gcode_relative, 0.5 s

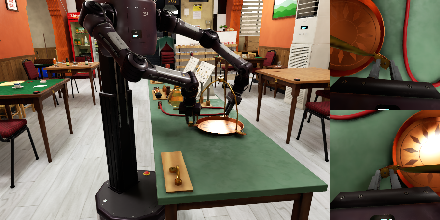R 328 158 41, -17 33 -93, 90 44 0, 23. L 415 427 40, -28 -26 -92, -67 74 -1, 25. Base. Camera 979 -826 492, -62 73 -31, 77 64 -3

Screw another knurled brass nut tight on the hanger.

T1 G91 G1 X-1.2 Y0.1 Z-0.1 A-0.1 B-0.1 C-29.7 S0.0
T2 G91 G1 X0.0 Y-0.5 Z0.5 A0.1 B-0.2 C-13.2 S0.3
